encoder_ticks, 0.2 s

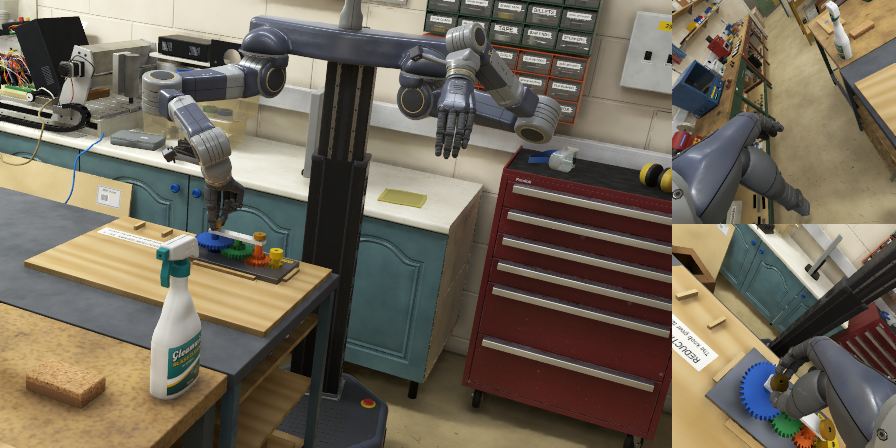R joints 33 83 -97 69 110 -110 -139, 433 -205 103, 0 0 -100, -100 2 0, 24, tips 15 27 125, 24 66 126, 6 65 126, -10 40 66, -22 39 59. L joints 66 94 -50 108 81 -99 38, 447 277 360, 0 0 -100, -100 0 0, 96, tips 15 12 123, 21 -106 124, 4 -106 125, -13 -107 122, -28 -104 102. Torso joints 649. Base. Camera 2034 262 724, -93 -11 -34, -16 98 11
2420,2997,939,2834,3300,800,461,24,15,27,125,24,66,126,6,65,126,-10,40,66,-22,39,59,2802,3113,1484,3281,2974,918,2486,96,15,12,123,21,-106,124,4,-106,125,-13,-107,122,-28,-104,102,649,0,0,2048

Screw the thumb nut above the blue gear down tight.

2426,2996,942,2836,3302,808,479,7,16,38,122,23,61,124,6,60,123,-10,40,63,-21,40,57,2801,3113,1484,3281,2973,918,2486,96,15,12,123,21,-106,124,4,-106,125,-13,-107,122,-28,-104,102,649,0,0,2048
